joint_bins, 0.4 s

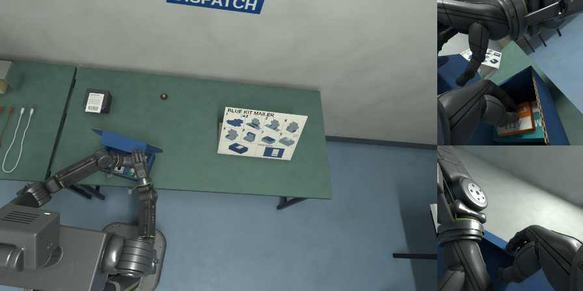R joints -10 1 -12 90 -24 33 24, 487 -50 975, 86 41 -29, 26 13 96, 39, tips 12 13 105, 18 61 105, 4 68 106, -10 72 102, -23 69 92. L joints 28 16 -54 77 59 -44 -40, 466 -41 849, 5 -15 -99, -31 94 -16, 4, tips 12 -31 105, 17 -47 106, 4 -47 105, -10 -48 103, -23 -49 91. Torso joints 862. Base. Camera 108 -350 2227, 37 -6 -93, 14 -98 12

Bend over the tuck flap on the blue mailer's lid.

128 128 128 128 128 128 128 112 128 128 128 128 135 129 128 126 127 128 124 127 128 128 128 128 128 128 128 128 128 128 44 128 128 127 128 128 128 128 128 128 128 128 128 128 128 128 128 128 128 128
